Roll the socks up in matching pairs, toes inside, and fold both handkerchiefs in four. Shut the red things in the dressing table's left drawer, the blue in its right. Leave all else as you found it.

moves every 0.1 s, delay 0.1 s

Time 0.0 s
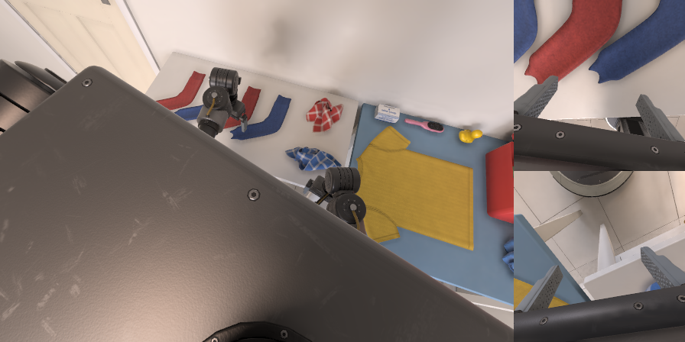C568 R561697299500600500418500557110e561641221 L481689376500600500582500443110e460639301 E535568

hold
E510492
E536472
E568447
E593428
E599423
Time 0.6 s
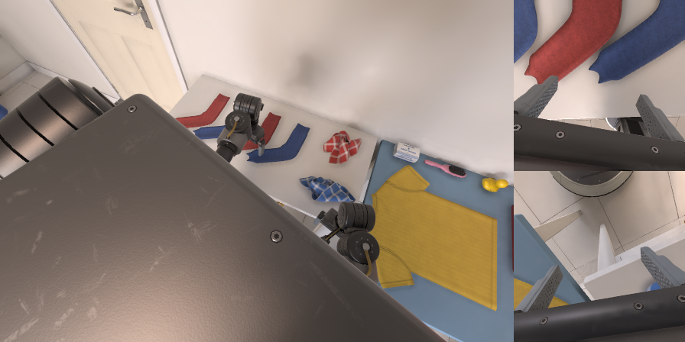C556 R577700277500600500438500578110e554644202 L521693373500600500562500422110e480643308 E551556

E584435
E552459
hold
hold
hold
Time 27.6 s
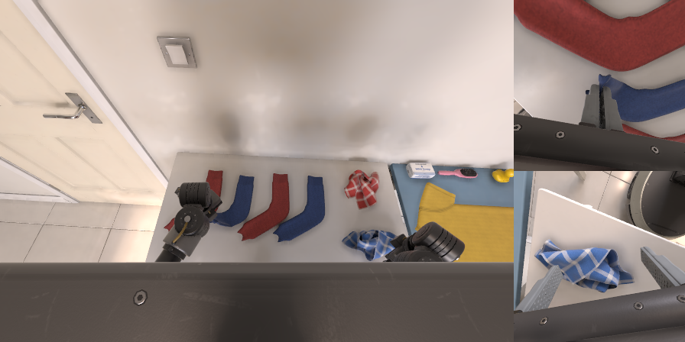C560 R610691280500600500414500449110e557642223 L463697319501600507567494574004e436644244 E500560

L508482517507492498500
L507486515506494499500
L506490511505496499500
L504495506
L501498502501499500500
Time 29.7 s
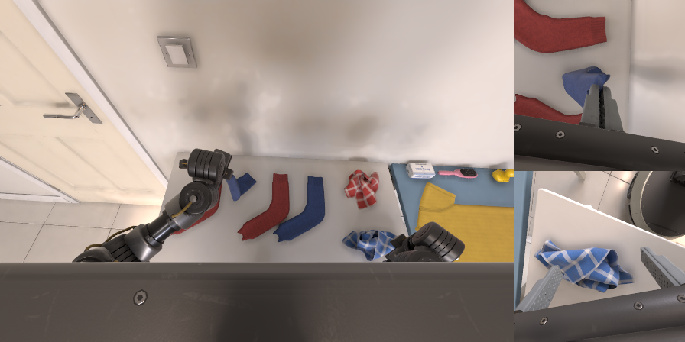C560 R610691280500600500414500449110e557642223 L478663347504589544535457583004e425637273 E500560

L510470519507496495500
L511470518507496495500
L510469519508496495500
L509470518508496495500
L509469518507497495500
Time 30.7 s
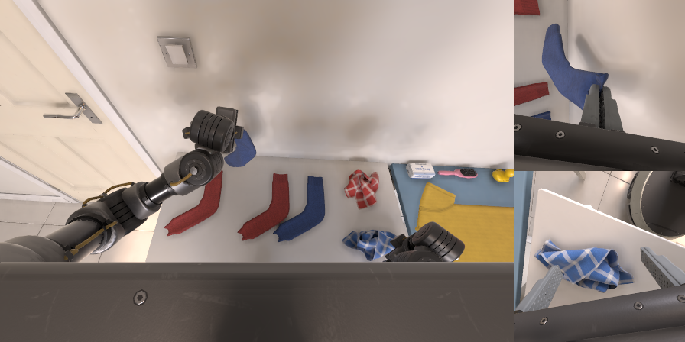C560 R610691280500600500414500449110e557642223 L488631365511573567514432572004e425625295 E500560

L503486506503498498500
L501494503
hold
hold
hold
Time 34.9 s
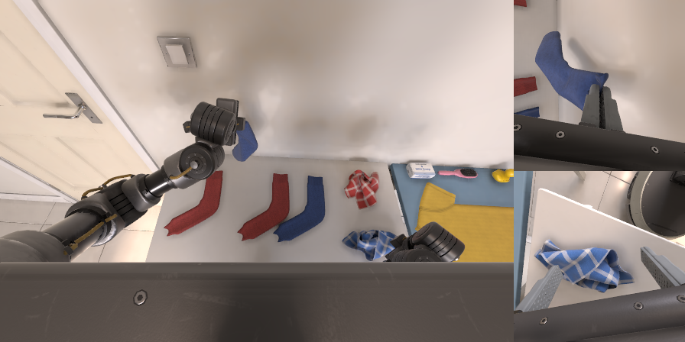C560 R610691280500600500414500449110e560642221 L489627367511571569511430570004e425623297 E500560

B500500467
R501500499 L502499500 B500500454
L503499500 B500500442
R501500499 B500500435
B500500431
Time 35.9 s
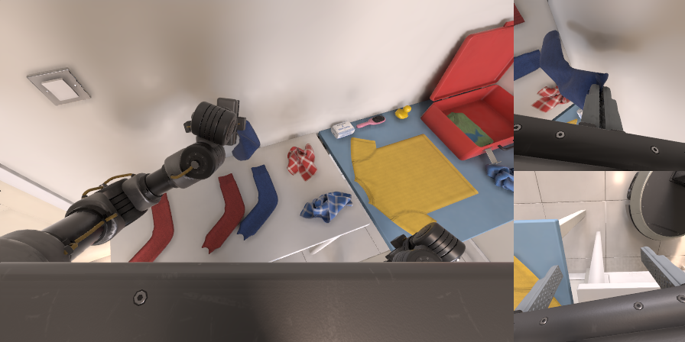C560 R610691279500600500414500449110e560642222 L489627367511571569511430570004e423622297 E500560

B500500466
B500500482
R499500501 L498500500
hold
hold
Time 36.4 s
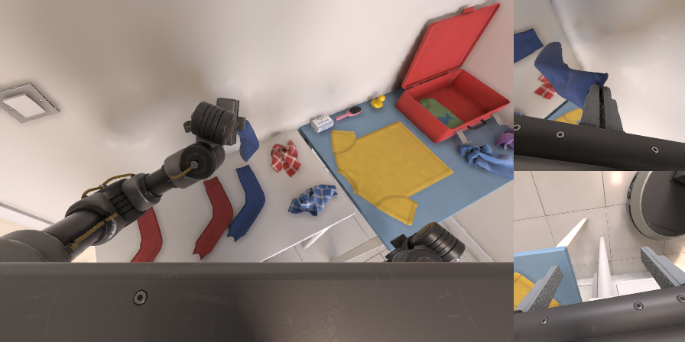C560 R610691280500600500414500449110e560642221 L489627367511571569511430570004e425623298 E500560

hold
R500500500 L500500499
hold
hold
hold
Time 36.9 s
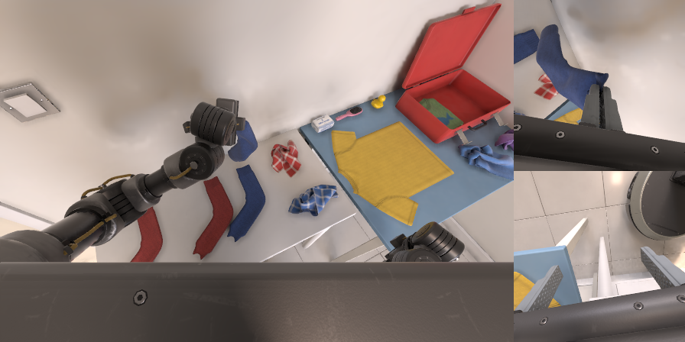C560 R610691280500600500414500449110e560642221 L489627367511571569511430570004e425623298 E500560

hold
hold
hold
hold
hold
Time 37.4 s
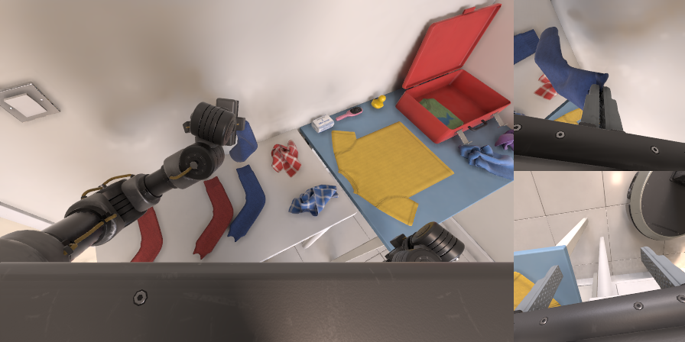C560 R610691280500600500414500449110e560642221 L489627367511571569511430570004e425623298 E500560

hold
hold
hold
hold
hold
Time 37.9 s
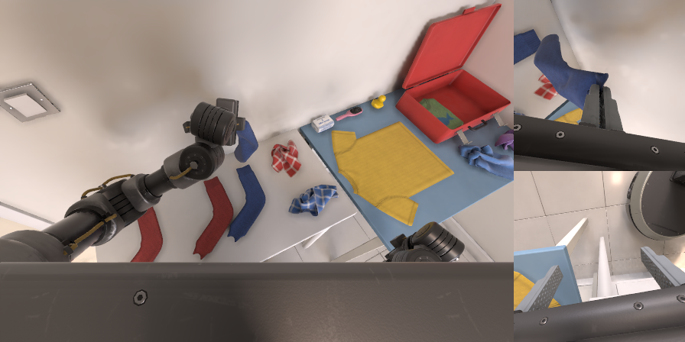C560 R610691280500600500414500449110e560642221 L489627367511571569511430570004e425623298 E500560

hold
hold
hold
hold
hold
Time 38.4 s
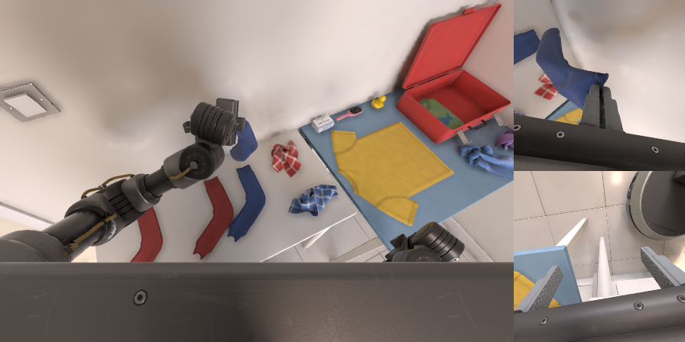C560 R610691280500600500414500449110e560642221 L489627367511571569511430570004e425623298 E500560

hold
hold
hold
hold
hold
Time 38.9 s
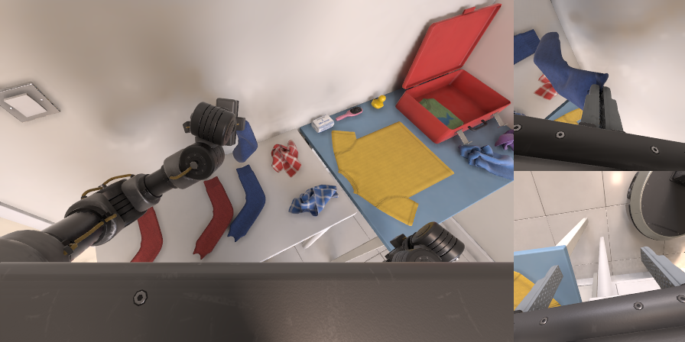C560 R610691280500600500414500449110e560642221 L489627367511571569511430570004e425623298 E500560

hold
hold
hold
hold
hold
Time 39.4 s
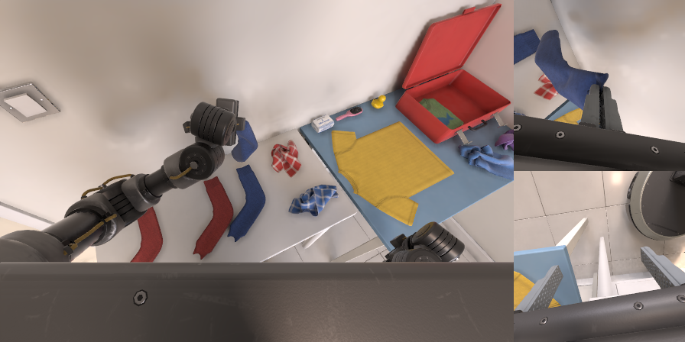C560 R610691280500600500414500449110e560642221 L489627367511571569511430570004e425623298 E500560

hold
hold
hold
hold
hold
hold
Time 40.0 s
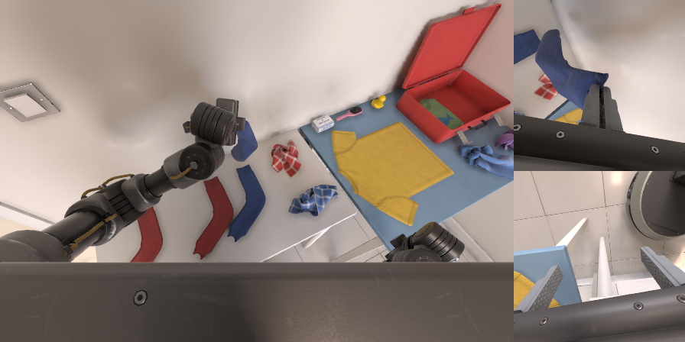C560 R610691280500600500414500449110e560642221 L489627367511571569511430570004e425623298 E500560

hold
hold
hold
hold
hold
L504505502499500500500
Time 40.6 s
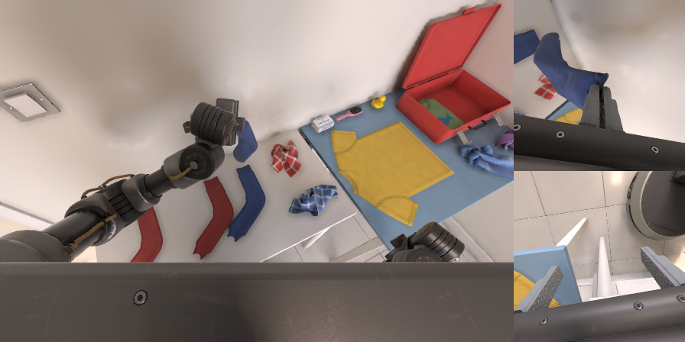C560 R610691280500600500414500449110e560642221 L489627367511571569511430570004e425623298 E500560

L509510504498499501500
L514516505496498501500
L517520506495497502500
L517524505495497501500
L514523504495498501500
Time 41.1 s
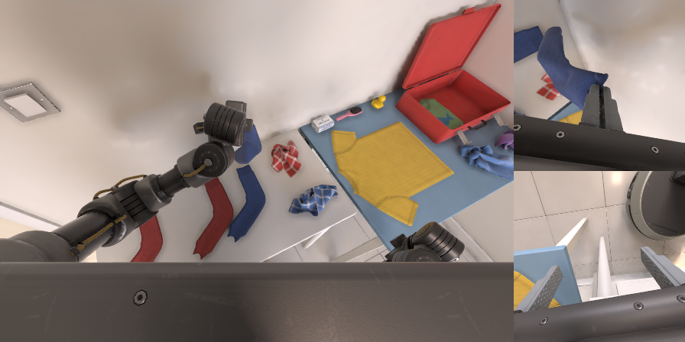C560 R610691280500600500414500449110e560642221 L496636370507576565509435575004e434624298 E500560

L511525501494498501500
L508525500495497502500
L505526497495498502500
L503527495494499501500
L502527493493500500500
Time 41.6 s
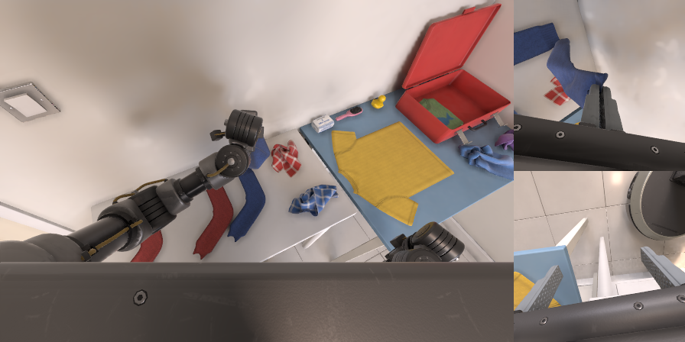C560 R610691280500600500414500449110e560642221 L500650369503583556508444582004e444628293 E500560

L503527491493500500500
L503527490493500500500
L504526490493500500500
L502525487493501501500
L500523484493502501500
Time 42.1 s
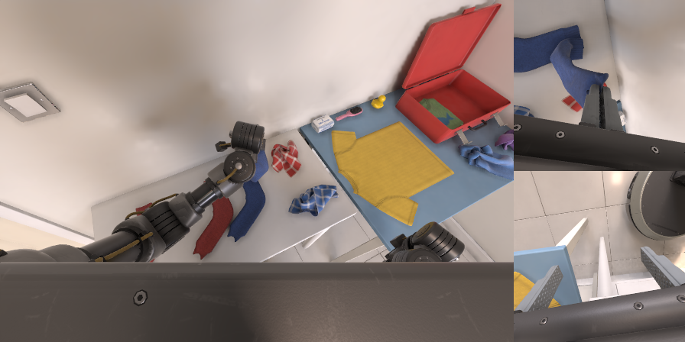C560 R610691280500600500414500449110e560642221 L502665364503589545509455589004e451632285 E500560

L497521481493502500500
L496519478492502500500
L495515480494501501500
L496510486496501501500
L498506492
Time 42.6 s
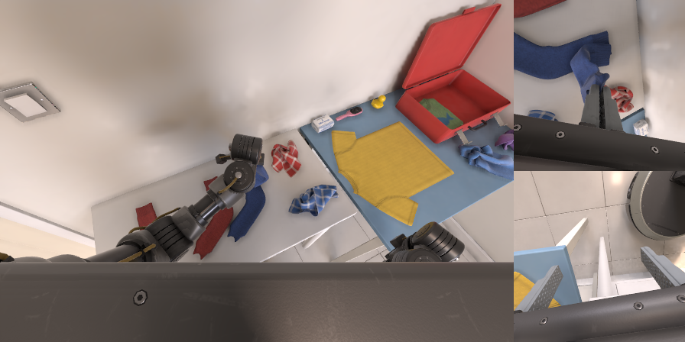C560 R610691280500600500414500449110e560642221 L500673355503593536512464593004e451635279 E500560

hold
L500500500499500500500
hold
hold
hold
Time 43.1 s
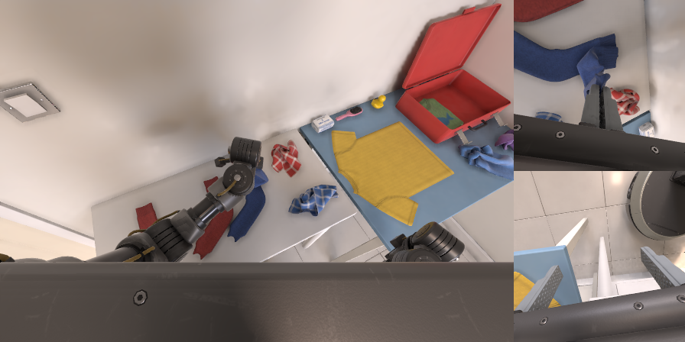C560 R610691280500600500414500449110e560642221 L500674354503594534512466593004e451635278 E500560

hold
hold
hold
hold
hold
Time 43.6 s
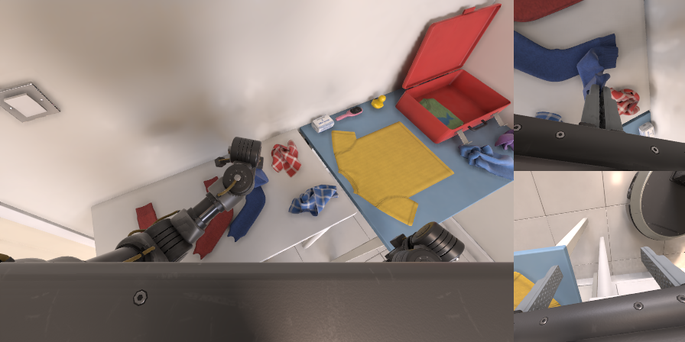C560 R610691280500600500414500449110e560642221 L500674354503594534512466593004e451635278 E500560

hold
L500493504502498500500
L500484508504497500500
L500476512505495499500
L499472514506493499500
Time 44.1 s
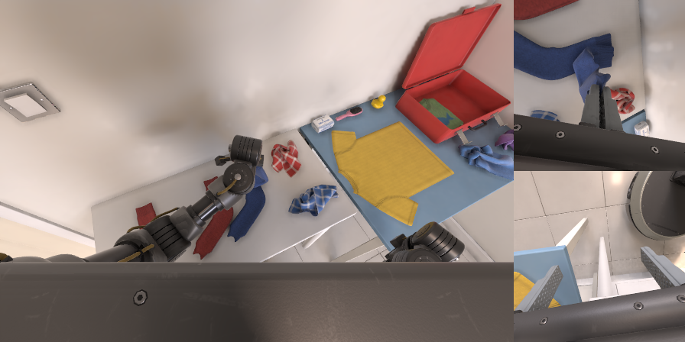C560 R610691280500600500414500449110e560642221 L500670356502593537509463592004e449634283 E500560

L499470515507492500500
L498472515508492500500
L497474514508493499500
L496476514508493499500
L495478513507492500500
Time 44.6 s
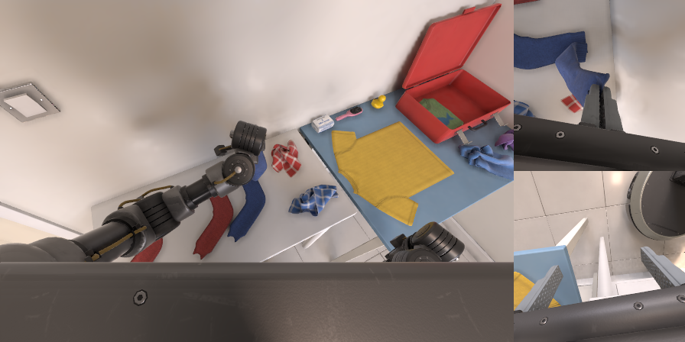C560 R610691280500600500414500449110e560642221 L499655364497587550496450586004e442626296 E500560

L494481512507491500500
L493483511505489500500
L492487509503488500500
L494497504500491500500
L498510499496495499500
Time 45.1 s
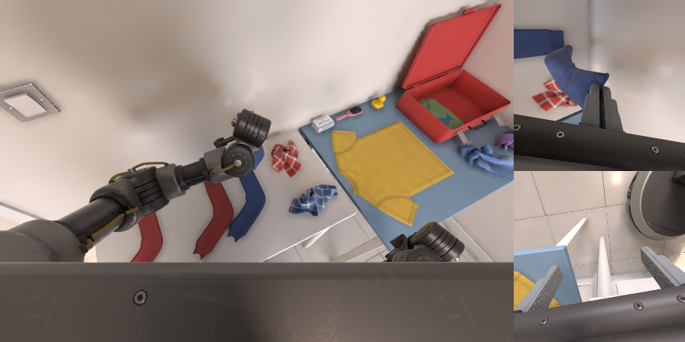C560 R610691280500600500414500449110e560642221 L495646369487582556480442579004e439617306 E500560

L502524494494498499500
L503532492493500498500
L504533491493500498500
L504531490493500498500
L505527487494501498500
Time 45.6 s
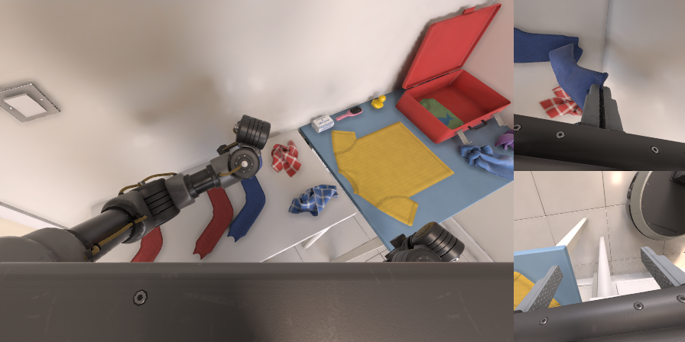C560 R610691280500600500414500449110e560642221 L496660366488588546477453585004e447625296 E500560

L506523484494502497500
L507521480494502497500
L507520477494502498500
L506515480496501498500
L504510485497501499500
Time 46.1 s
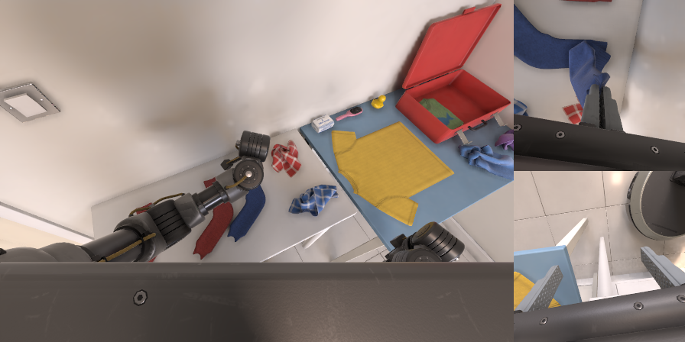C560 R610691280500600500414500449110e560642221 L500673356493593536478463591004e451631286 E500560

L502505491498501499500
hold
L500500500499500500500
hold
hold
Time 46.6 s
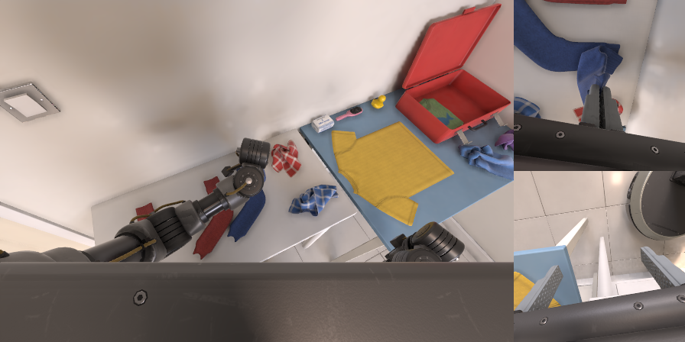C560 R610691280500600500414500449110e560642221 L501674353494594534479466592004e451632285 E500560

hold
hold
hold
hold
Le495502498
hold
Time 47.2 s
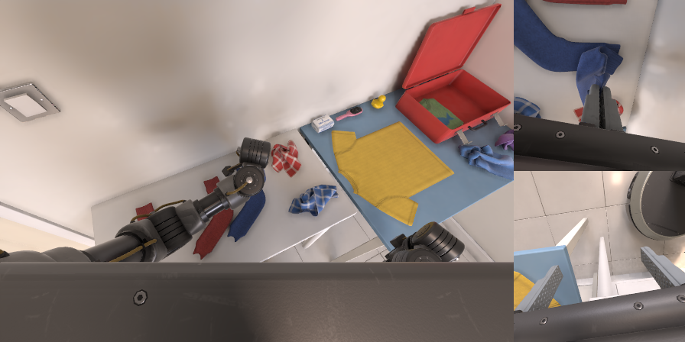C560 R610691280500600500414500449110e560642221 L501674353494594534479466592004e450632285 E500560

Le494503496
L502500499
L506500496499502499500
L512501493498504499500
L516502491496505500500
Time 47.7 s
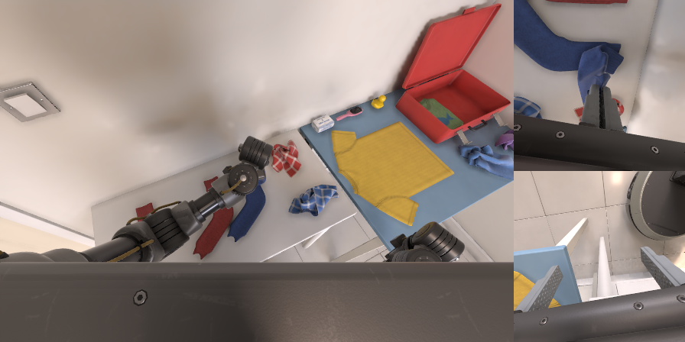C560 R610691280500600500414500449110e560642221 L502674352495594533480467592004e451633283 E500560

L517504489496506501500
L516505487496507500500
L512506487496507500500
L509507486495506500500
L506509486496506500500
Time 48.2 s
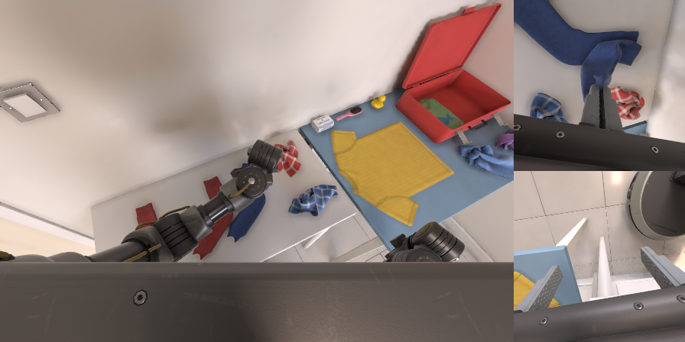C560 R610691280500600500414500449110e560642221 L510677346498596527491473596004e456634280 E500560

L504511486496506500500
L502513485496506500500
L500515485496506499500
L498516485497505499500
L497513488498504500500
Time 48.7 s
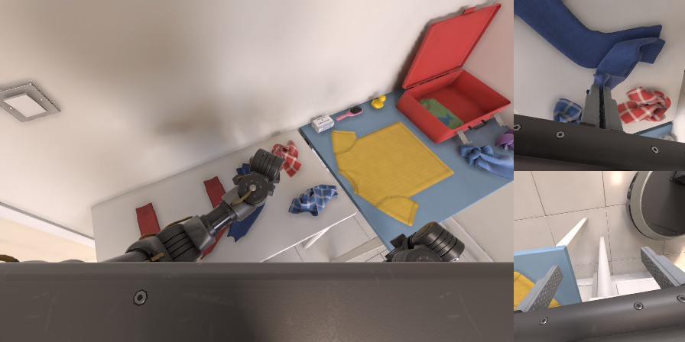C560 R610691280500600500414500449110e560642221 L511684337501598519503481598004e457637272 E500560

L497509492498503500500
L498504497
hold
L500500500
hold
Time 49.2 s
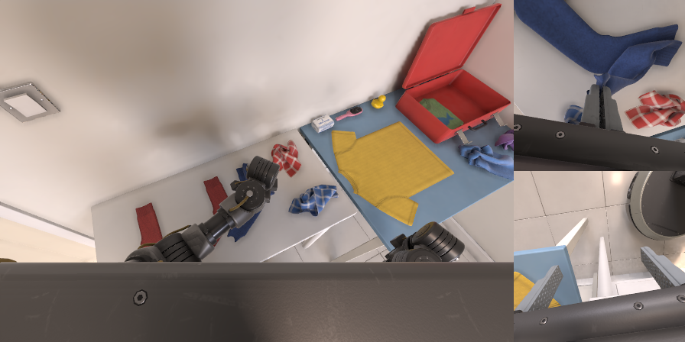C560 R610691280500600500414500449110e560642221 L510687335502598517505483598004e457638270 E500560

hold
L497502496499501500500
L495504492499503501500
L492507487498505501500
L490509484497506501500
L488510482496507501500
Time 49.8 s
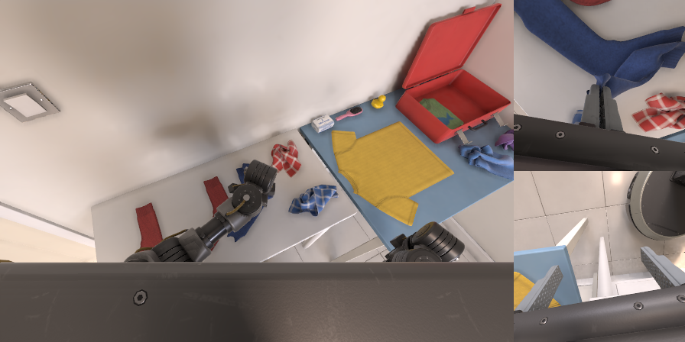C560 R610691280500600500414500449110e560642221 L507690330502599514513486598004e454639266 E500560

L487509483497507501500
L487510483496506501500
L487510484496506500500
L487511484497507501500
L486511484497507501500
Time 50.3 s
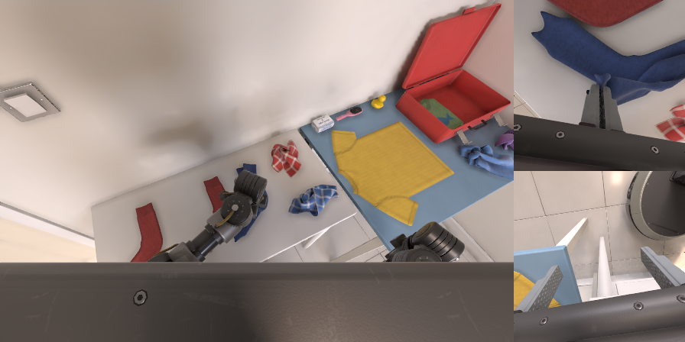C560 R610691280500600500414500449110e560642221 L500695322502600508524492597004e450642258 E500560

L485510485497507501500
L484510485496507501500
L485510486496507502500
L486510487497507502500
L488508490498506501500
